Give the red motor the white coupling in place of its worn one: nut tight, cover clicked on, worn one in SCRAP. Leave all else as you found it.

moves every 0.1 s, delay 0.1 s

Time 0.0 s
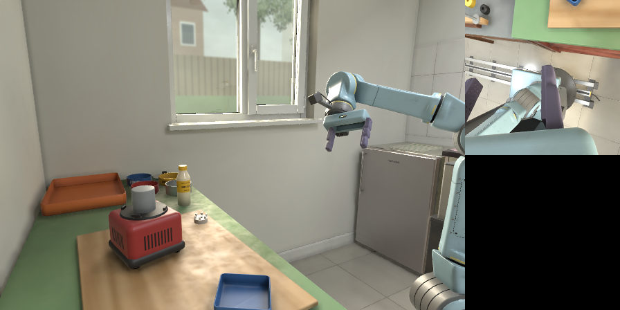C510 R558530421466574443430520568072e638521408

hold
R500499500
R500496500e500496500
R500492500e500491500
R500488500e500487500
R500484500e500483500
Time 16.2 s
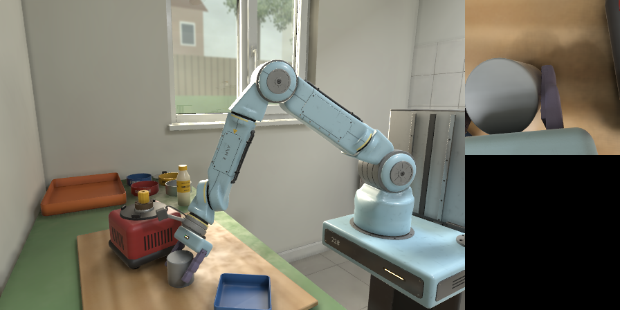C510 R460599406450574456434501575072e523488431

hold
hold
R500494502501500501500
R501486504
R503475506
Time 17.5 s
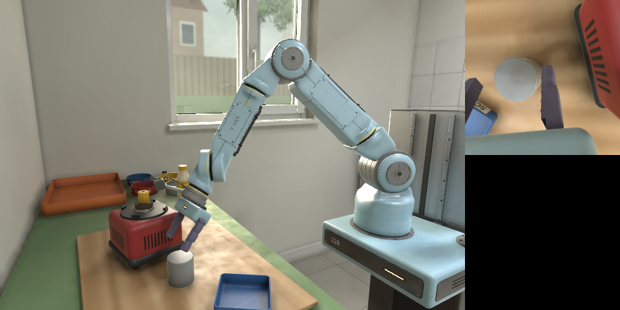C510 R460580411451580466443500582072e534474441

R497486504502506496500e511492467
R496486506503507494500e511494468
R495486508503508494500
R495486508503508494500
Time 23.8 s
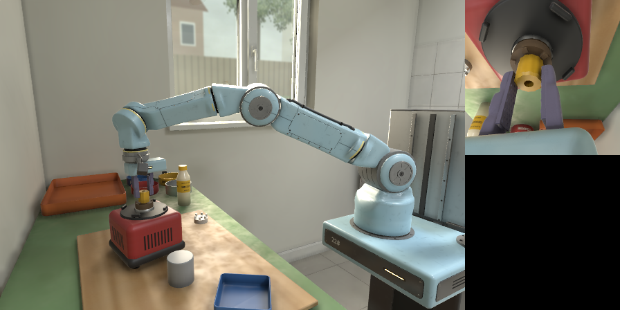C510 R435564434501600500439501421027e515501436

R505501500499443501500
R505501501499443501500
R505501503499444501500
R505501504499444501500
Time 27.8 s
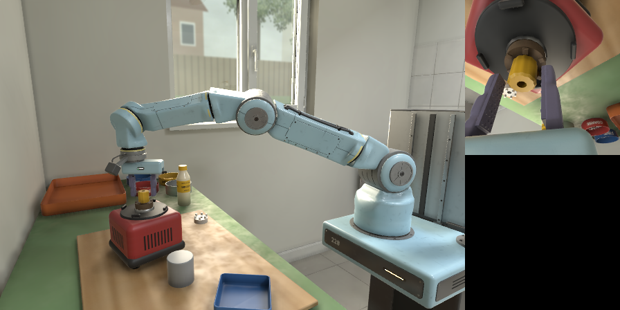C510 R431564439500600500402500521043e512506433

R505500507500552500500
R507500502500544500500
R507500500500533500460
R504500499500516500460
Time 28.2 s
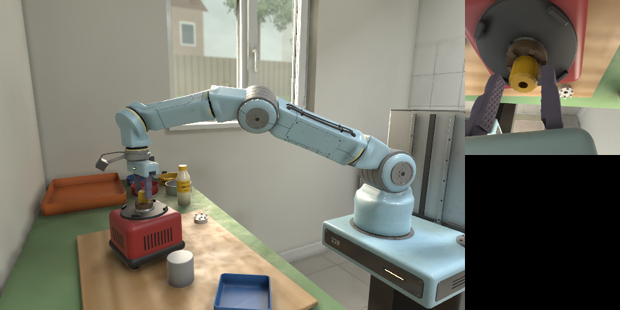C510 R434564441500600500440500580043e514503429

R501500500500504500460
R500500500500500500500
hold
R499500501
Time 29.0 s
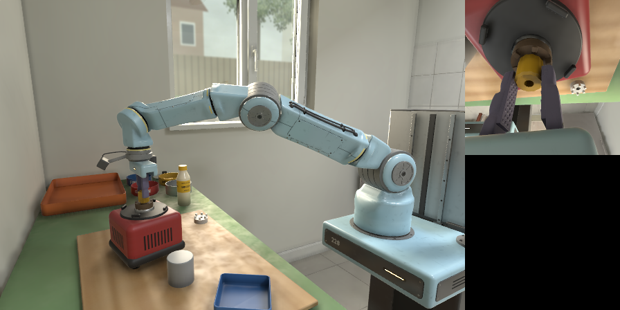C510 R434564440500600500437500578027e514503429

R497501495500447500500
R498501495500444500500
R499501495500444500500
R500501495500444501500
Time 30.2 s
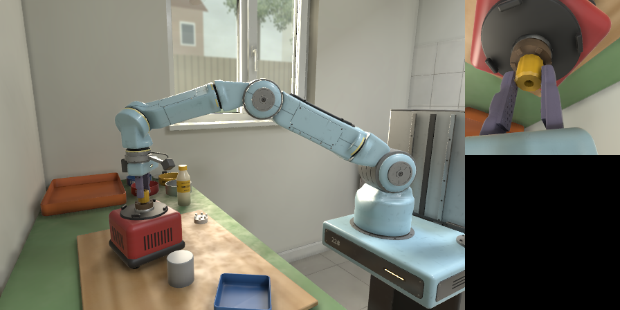C510 R437564434501600500507500400027e516497440

R504501504500445501500
R504501505500446501500
R503501506499446501500
R502501507499448501500
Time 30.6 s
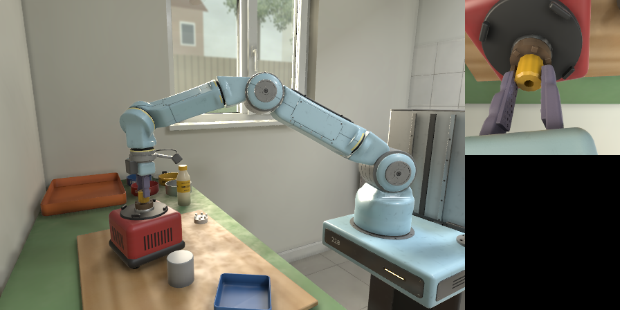C510 R439564435501600500578500438027e518494445

R501501507500448501500
R500501507500449500500
R499501508500450500500
R498502507500456500500
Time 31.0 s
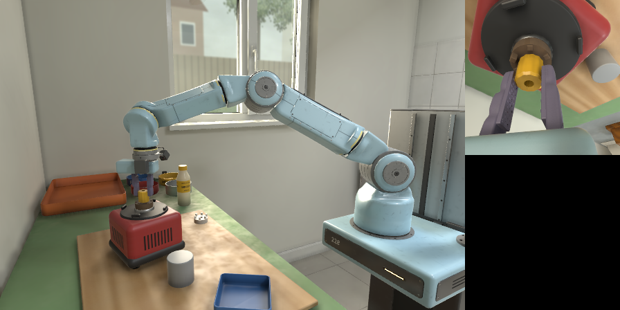C510 R440564437500600500599500511027e518494451

R498502506500463500500
R499502504500478500500
R499502503500492500500
R500502502
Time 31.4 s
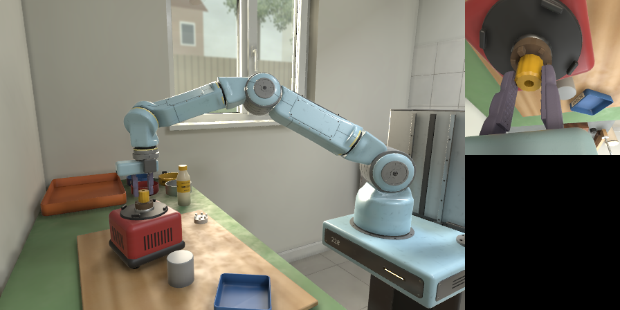C510 R439563439500600500585500553027e518495453

hold
R500502502500501500516
hold
hold
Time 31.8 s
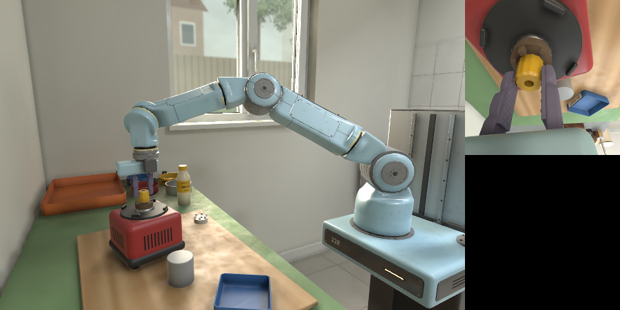C510 R439564439500600500584500554029e518495453

hold
R501500499500502500500
R504499499500514500500
R506498498500528500500
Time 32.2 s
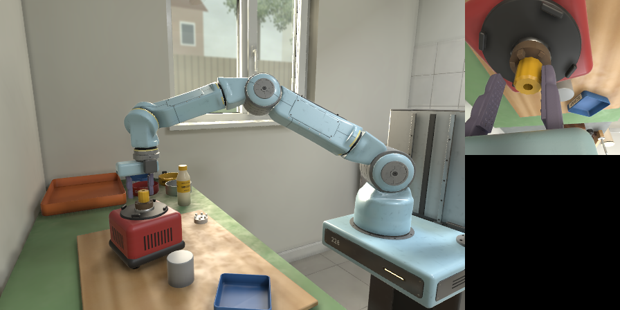C510 R440564439500600500587500550043e518494453

R506498495500539500500
R503500492500546500500
R500501491500551500500
R498500491500553500500
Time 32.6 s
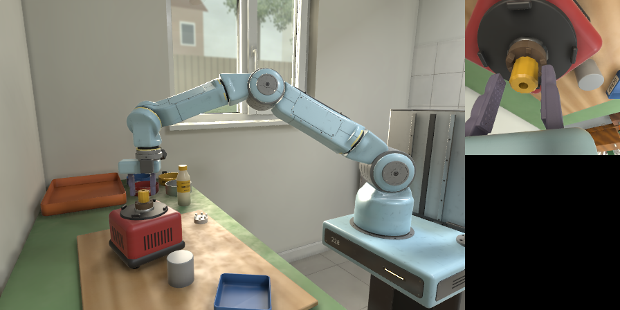C510 R442564437500600500600500491043e519492448

R496499491500553500500
R494499491500554500500
R492500493500555500500
R492501495500556500500
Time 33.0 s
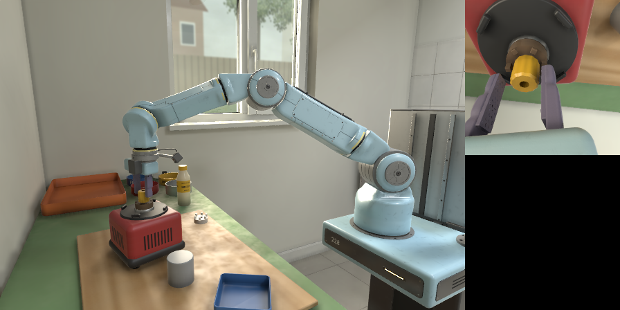C510 R440563434500600500570500429043e519493443

R491501497500555500500
R490500498499555500500
R490500500499556500500
R491500502500555500500
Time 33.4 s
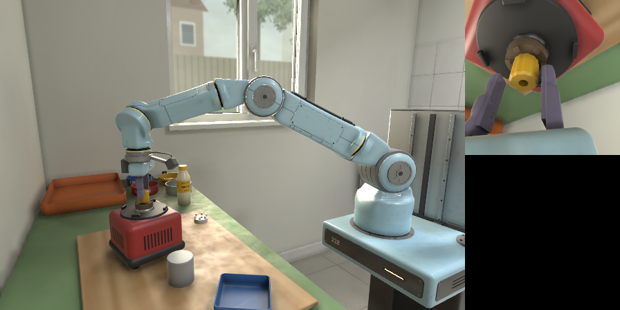C510 R435564432500600500483500401043e515499436

R492500504500554499500
R493500506499556500500
R494501509499556500500
R496500509500555500500
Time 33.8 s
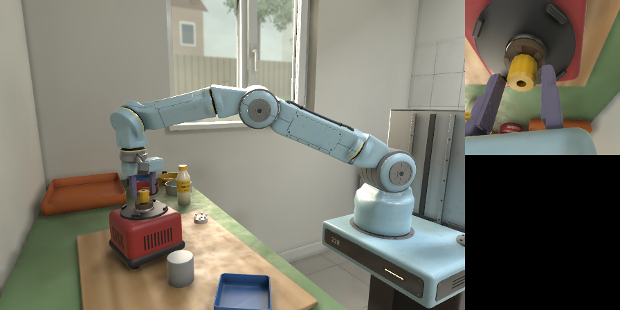C510 R432564435500600500416500447043e513504434

R498500509500555499500
R500500509500556500500e499501502
R502500510499556500500e501497501
R504500510499555500500
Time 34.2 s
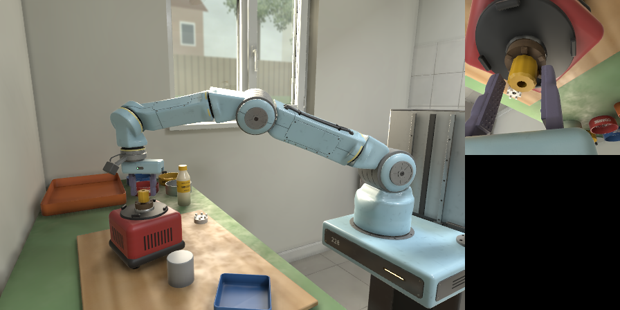C510 R431564438500600500401500516043e512506434

R506500506500550500500
R507499501500542500460
R506499499500528500460
R503500499500512500460
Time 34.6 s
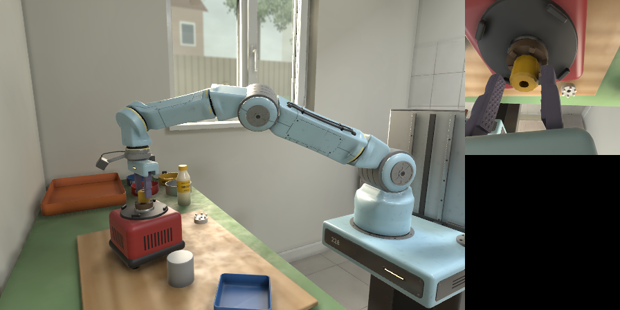C510 R434563441500600500442500582038e514503430

R500501500500502500468
hold
hold
hold
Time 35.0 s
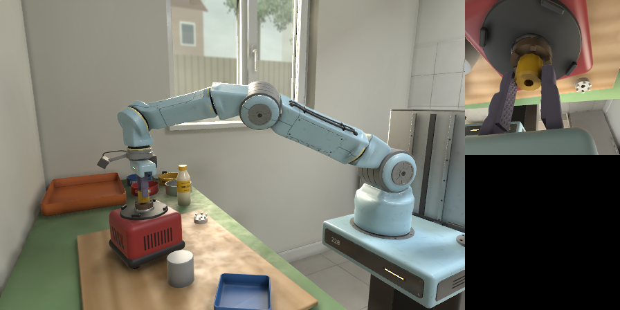C510 R435563440500600500447500585027e515502430

R499501500500490500500
R497501498500476500500
R497501497500462500500
R496501496500451500500
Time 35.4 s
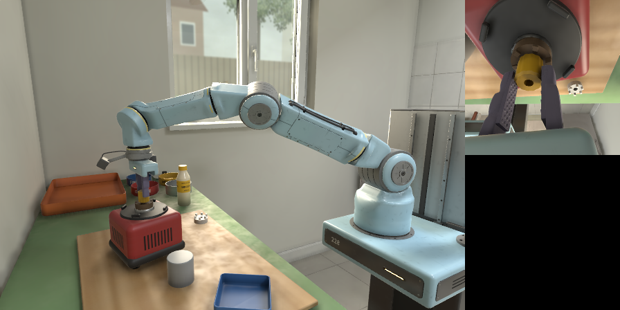C510 R434563440500600500428500570027e514503431

R497502495500446500500
R498502494500445501500
R499502494501445500500
R501502494501444501500
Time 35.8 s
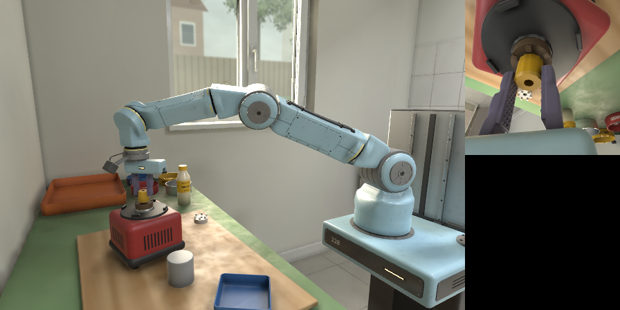C510 R433563437500600500400500497027e514503434

R502502495500444501500
R503502496500444500500
R504502497500444501500
R505502498500444501500
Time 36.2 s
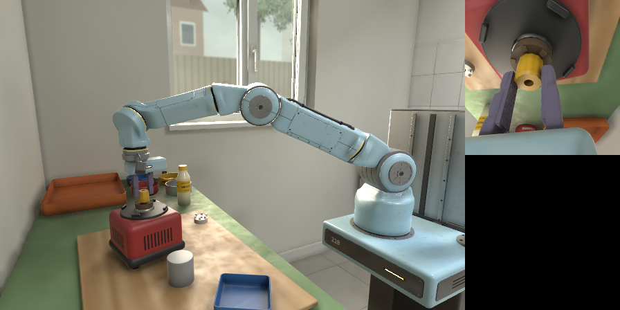C510 R434563435501600500435500424027e515500436

R505502499500444501500
R505502500500444501500
R505502502500444501500
R505502503500444501500
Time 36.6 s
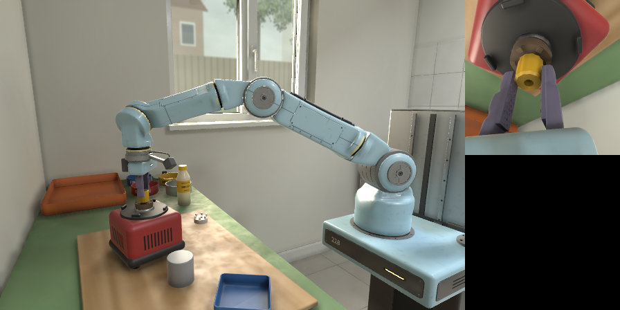C510 R437563434501600500513500401027e517496440

R505502505500445501500
R504502506500446501500
R503502507500446501500
R502502507500447501500
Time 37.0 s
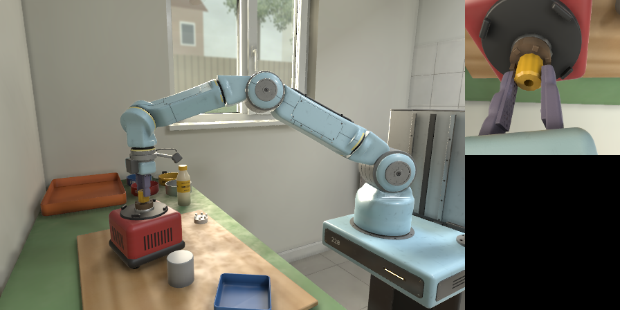C510 R439563435501600500581499442027e518494446

R501502508500447501500
R500502508500448501500
R499502508500451501500
R498502507500457501500e498505514
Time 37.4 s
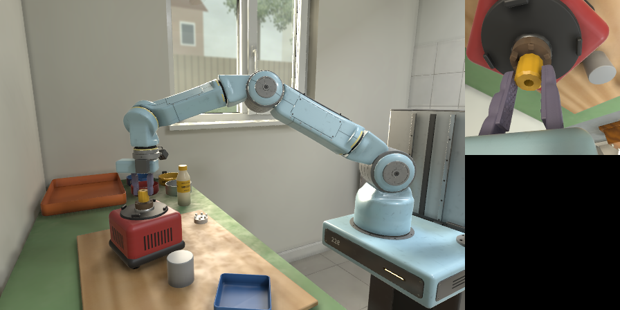C510 R440563438501600500599499516027e518494451

R498502506500466500500
R499502504500482500500
hold
hold
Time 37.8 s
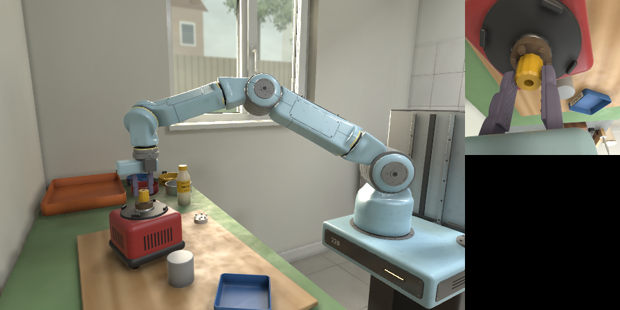C510 R439563439501600500585500553027e518495453

R500502502500500500516
hold
hold
hold
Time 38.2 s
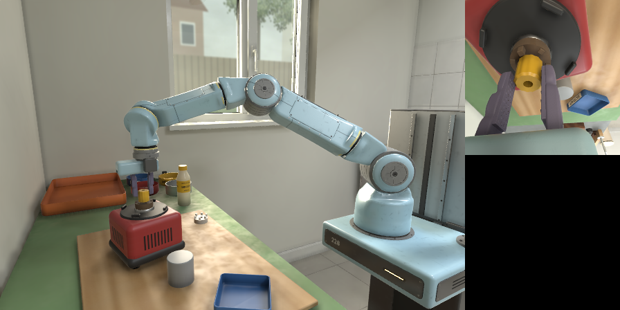C510 R439563440501600500585499553041e518496454

R501500499500505501500
R504499499500518500500
R507499498500531500500
R505499494500542500500
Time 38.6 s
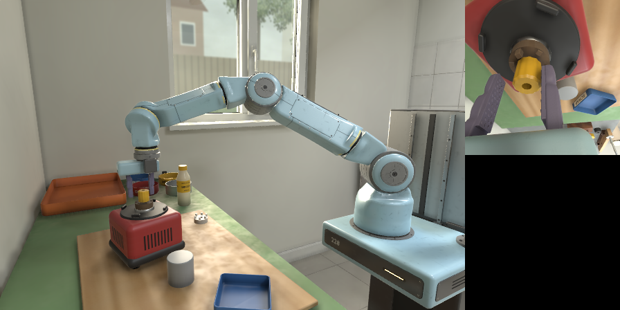C510 R440563439500600500590500543043e518494453

R502499491500549500500
R499500490500551500500
R497500491500552500500
R496500492500553500500
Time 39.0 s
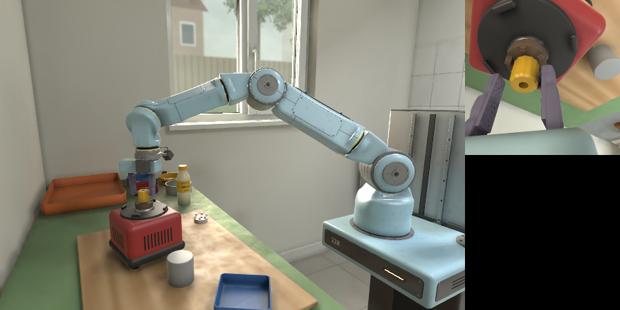C510 R441563436500600500594500466043e519492447

R494500492500555500500
R492500493500556500500
R491500495500556500500
R491501497499555500500
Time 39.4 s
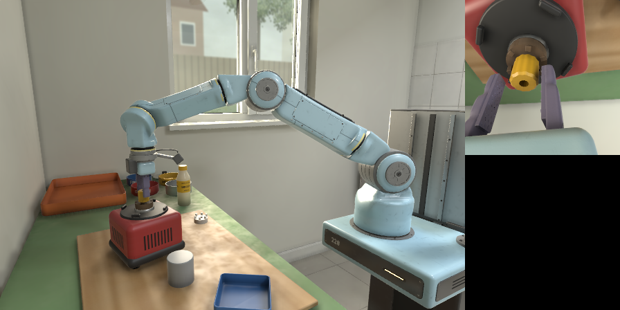C510 R438563433500600500538500408043e517496440

R491500499499554500500
R491500502500555499500
R490500503500555500500
R491501505500556500500
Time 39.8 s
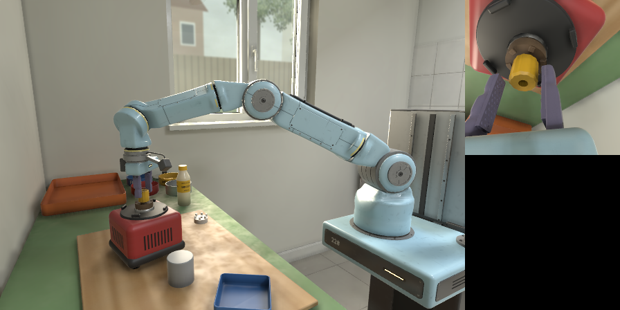C510 R434563433500600500457500410043e515501435

R493500506500554500500
R495500508500555500500
R497500509499556500500
R499501510499555500500
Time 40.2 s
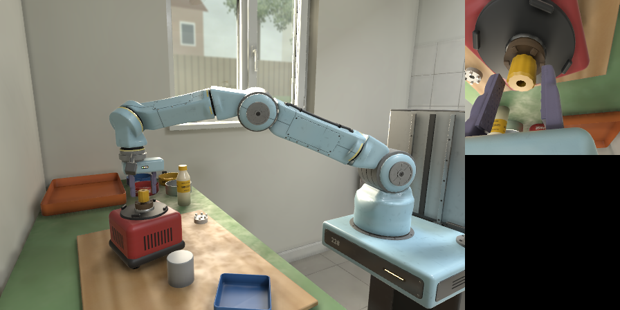C510 R431563436500600500404500472043e513505434

R500500510500554500500
R502499509500554500500
R504500508499553500500
R506500505499547500500
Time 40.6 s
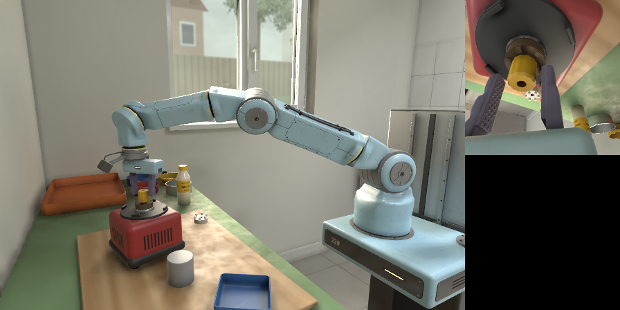C510 R432563440500600500414500550043e513505432

R508500501500539500460e505489494
R506500499500525500460e504492496
R502500499500509500460
R500500500500501500500
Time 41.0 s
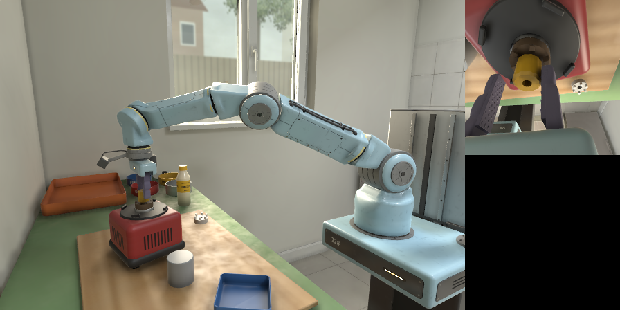C510 R434563441500600500447500585043e515502430

R500500500500500500460
R500500500500500500467
hold
hold
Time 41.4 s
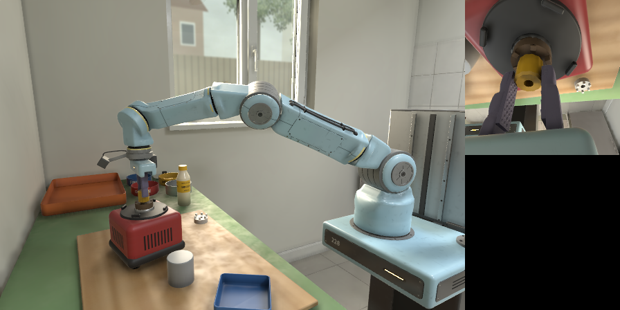C510 R435563440500600500447500585027e515502430

R499500501500499500500
R498500500500488500500
R497500498500473500500
R497500497500459500500
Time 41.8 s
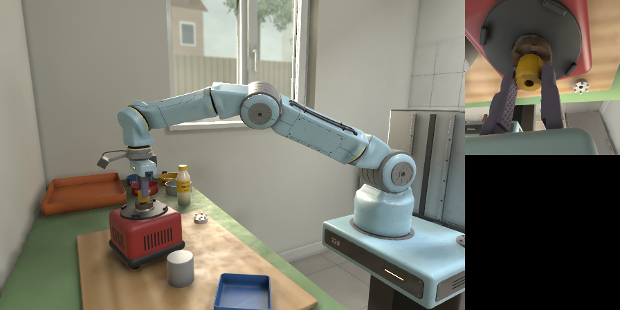C510 R434563440500600500437500578027e515502431

R496501495500449500500
R497501495500445500500
R498501494500444500500
R500501494501445500500
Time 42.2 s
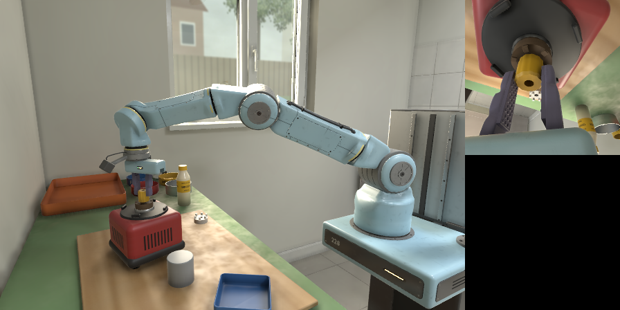C510 R433563438500600500401500513027e514503434

R501501495501444501500
R502501495500444501500
R503501496500445501500
R504501497501444501500
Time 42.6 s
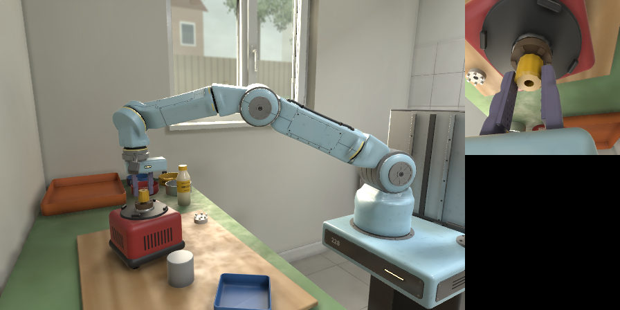C510 R434563435501600500424500436027e515501436

R505501498501445501500
R505501499500445500500
R506501500500444500500
R505501502500445501500
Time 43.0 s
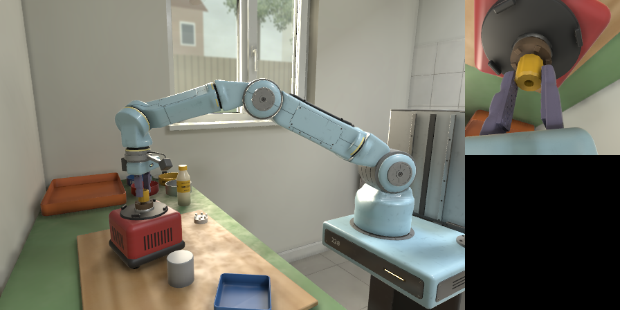C510 R436563434501600500497500400027e516497440

R505500503500445501500
R505500504501445501500
R504499505501447501500
R503499506500447500500
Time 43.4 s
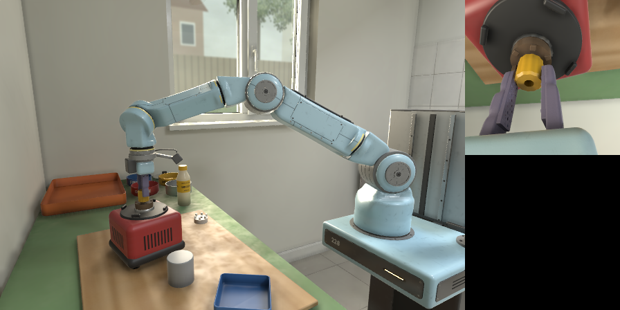C510 R439563435500600500572500430027e518494445

R502499507500448500500
R501500507500448500500
R500500507500449501500
R499500507500452501500
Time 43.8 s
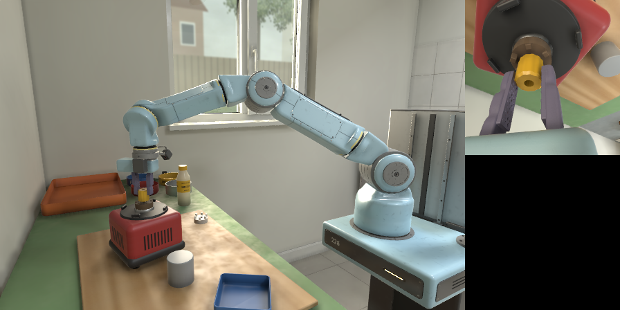C510 R440563437500600500600500501027e518494450

R499499506500459500500
R499498505501470500500e498503509
R499497503501485500500
R500496501500497500500
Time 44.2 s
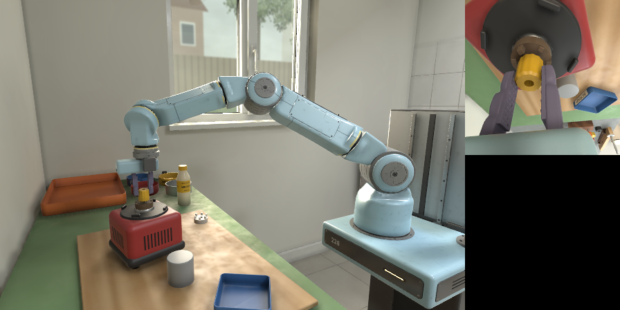C510 R439563439500600500586500551027e518495453

hold
hold
hold
R500494501
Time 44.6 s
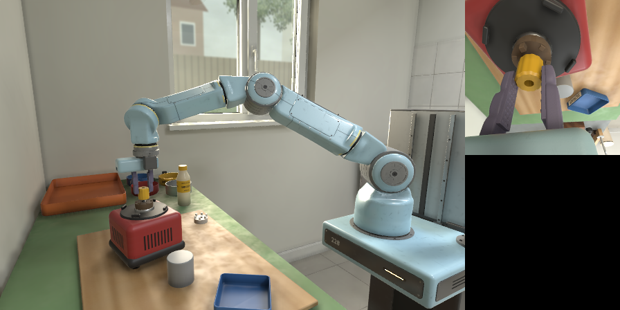C510 R439562439500600500584500554027e518495454

R502488501
R513482499500499499500
R526481497500497499500
R538487496500496500500
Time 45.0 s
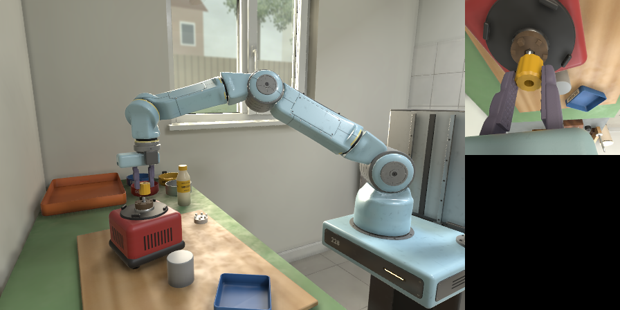C510 R443556439501600500584500555027e523488455

R545495495500495500500
R548507495500495500500
R549518494500495500500
R544531495500494499500
